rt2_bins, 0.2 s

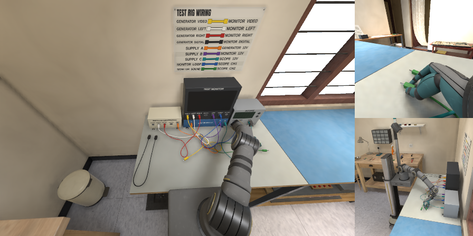R 446 -432 11, 15 -72 -68, -98 -21 0, 1, tips 13 29 104, 13 49 105, 6 37 58. Base. Head -3 45. Camera 21 154 718, 71 -4 -71, -5 -100 0

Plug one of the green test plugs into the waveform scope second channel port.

0 129 129 148 128 128 130 253 128 128 128 128 128 128 128 128 127 128 128 128 128 128
